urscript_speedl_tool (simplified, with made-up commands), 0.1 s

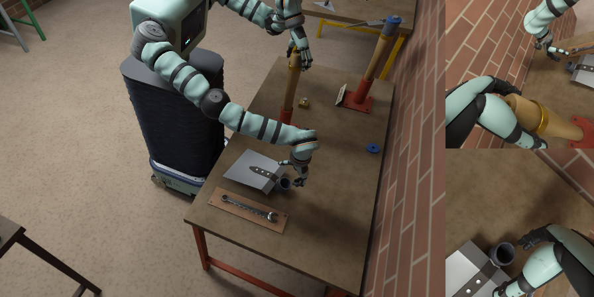R 207 870 581, -47 80 37, 63 60 -49, 73, tips 13 -4 104, 18 82 105, 3 82 105. L 241 627 886, 1 100 2, -50 -1 87, 75, tips 13 5 105, 18 -83 105, 3 -83 106. Base. Camera 1657, -2 78 62, 100 3 0

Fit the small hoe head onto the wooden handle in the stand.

right: speedl(in_tool([0.000, 0.000, 0.000, 0.00, 0.00, 0.00]), a=5)
right: rq_move(22)
right: set_thumb([0.000, 0.000, 0.000])
right: set_index([0.000, 0.000, 0.000])
right: set_middle([0.000, 0.000, 0.000])
left: speedl(in_tool([-0.159, 0.023, -0.068, 0.00, -0.01, 0.24]), a=5)
left: rq_move(18)
left: set_thumb([0.000, 0.000, 0.000])
left: set_index([0.000, 0.000, 0.000])
left: set_middle([0.000, 0.000, 0.000])
set_base([0.000, 0.000, 0.00])
